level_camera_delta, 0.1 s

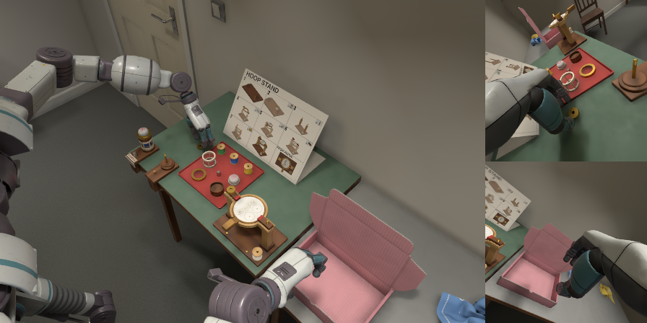R 111 841 369, 31 94 15, 70 -33 64, 56, tips 21 20 153, 30 96 155, 6 96 154. L -206 1116 1110, 0 100 -1, -68 1 73, 40, tips 21 -28 154, 33 -88 154, 9 -88 154. Base. Camera 1164, -2 75 66, 100 3 0

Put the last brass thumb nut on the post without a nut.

R500500500500500500499t500500500i500500500m500499500 L496505498500499500499t500500500i500500500m500500500 B500500500
